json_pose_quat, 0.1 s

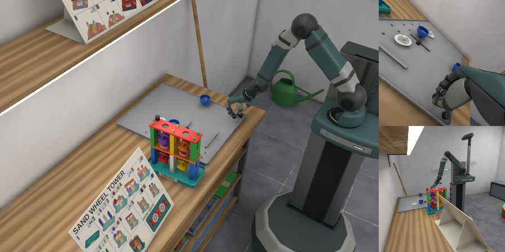R 91 -484 65, 0 6 -100, 3 -100 -6, 12, tips 16 32 124, 21 60 126, 4 59 126. Base. Camera 1499 190 1332, -63 -42 -66, -58 82 3
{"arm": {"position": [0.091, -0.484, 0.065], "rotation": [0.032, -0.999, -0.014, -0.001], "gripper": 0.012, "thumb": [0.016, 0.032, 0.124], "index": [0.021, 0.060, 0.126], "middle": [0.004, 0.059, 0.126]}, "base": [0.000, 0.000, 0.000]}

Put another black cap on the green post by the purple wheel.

{"arm": {"position": [0.093, -0.516, 0.101], "rotation": [0.032, -0.999, -0.014, 0.000], "gripper": 0.000, "thumb": [0.016, 0.039, 0.122], "index": [0.021, 0.055, 0.124], "middle": [0.005, 0.055, 0.124]}}
